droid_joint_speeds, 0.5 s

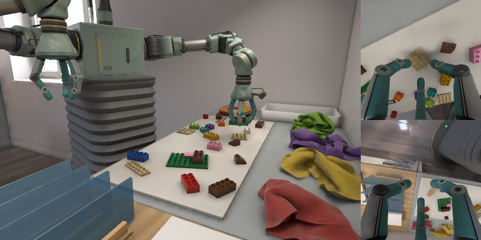R joints 91 63 -70 132 -124 133 112, 349 -287 239, 0 0 -100, 0 100 0, 47, tips 0 -31 146, 27 16 147, -27 16 147. L joints 100 54 -117 100 -111 84 -43, 492 334 87, 0 0 -100, 46 -89 0, 47, tips 0 31 147, 27 -16 147, -27 -16 147. Torso joints 359. Base. Camera 1009 -462 317, -72 65 -24, 67 74 0

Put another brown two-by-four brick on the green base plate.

[0.00, 0.00, 0.00, 0.00, 0.00, 0.00, 0.00, 0.67, 0.000, 0.000, 0.000, 0.000, 0.000, 0.000, 0.000, 0.000, 0.000, 0.19, 0.36, -0.20, -0.26, 0.10, 0.05, -0.84, 0.67, 0.000, 0.000, 0.000, 0.000, 0.000, 0.000, 0.000, 0.000, 0.000, -0.001, 0.000, 0.000, 0.000]
